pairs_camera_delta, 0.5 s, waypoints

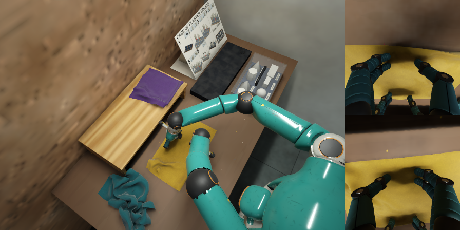R -6 133 1197, -8 46 88, 55 -72 43, 50, tips 0 -34 145, 12 33 147, -12 33 146. L 111 201 1153, -2 48 88, -55 73 -41, 50, tips 0 34 146, 12 -33 146, -12 -33 147. Base. Camera 1121, -4 -51 -86

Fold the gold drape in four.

R: position x=-1 y=+3 z=+6 grip=+1 thumb thumb_x=+0 thumb_y=+0 thumb_z=+0 index index_x=+0 index_y=+1 index_z=+0 middle middle_x=+0 middle_y=+0 middle_z=+0 | L: position x=-1 y=+2 z=+5 grip=+1 thumb thumb_x=+0 thumb_y=+0 thumb_z=+0 index index_x=+0 index_y=+0 index_z=+0 middle middle_x=+0 middle_y=+0 middle_z=+0 | base forward=+0 left=+0 turn_left=+0.0
